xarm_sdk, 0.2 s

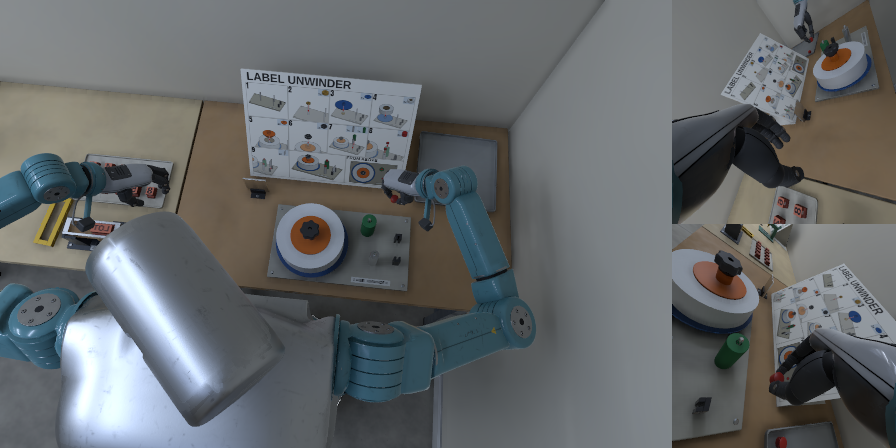R 442 -294 113, 1 -1 -100, 53 85 -1, 4, tips 15 32 124, 16 58 125, 6 45 63. L 356 257 203, 0 0 -100, -67 75 0, 43, tips 15 -18 124, 21 -76 126, 4 -75 126. Base. Camera 34 -185 1077, 32 3 -95, 10 -100 0
right.set_servo_cartesian([441.8, -294.3, 113.0, -179.6, 0.6, 147.9])
right.set_gripper_position(38)
right.move_thumb(14.8, 32.1, 123.8)
right.move_index(15.8, 58.2, 125.0)
right.move_middle(6.3, 44.7, 62.9)
left.set_servo_cartesian([355.9, 256.6, 202.9, 179.9, 0.3, -138.2])
left.set_gripper_position(379)
left.move_thumb(14.8, -17.8, 124.4)
left.move_index(21.2, -75.8, 125.5)
left.move_middle(3.8, -75.4, 125.9)
base.move(0.0, 0.0, 0.0)

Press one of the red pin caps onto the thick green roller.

right.set_servo_cartesian([407.8, -259.2, 126.2, -179.9, 0.2, 156.8])
right.set_gripper_position(0)
right.move_thumb(18.2, 57.1, 114.7)
right.move_index(20.4, 34.4, 114.2)
right.move_middle(6.3, 44.3, 63.0)
left.set_servo_cartesian([356.0, 256.6, 202.9, 179.9, 0.3, -138.2])
left.set_gripper_position(375)
left.move_thumb(14.9, -17.8, 124.4)
left.move_index(21.0, -75.3, 125.5)
left.move_middle(3.8, -75.5, 125.8)
base.move(0.1, -0.1, 0.0)
